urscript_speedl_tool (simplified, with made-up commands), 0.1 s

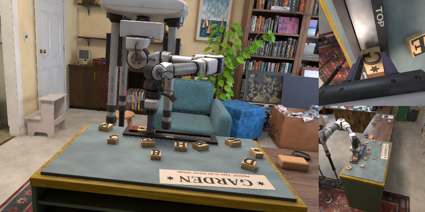R -10 341 977, 0 100 0, -7 0 -100, 45. Base. Camera 1137, 2 25 97, 100 -8 0

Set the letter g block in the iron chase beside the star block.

speedl(in_tool([0.000, 0.000, 0.000, 0.00, 0.00, 0.00]), a=5)
rq_move(112)
set_base([0.000, 0.000, 0.00])
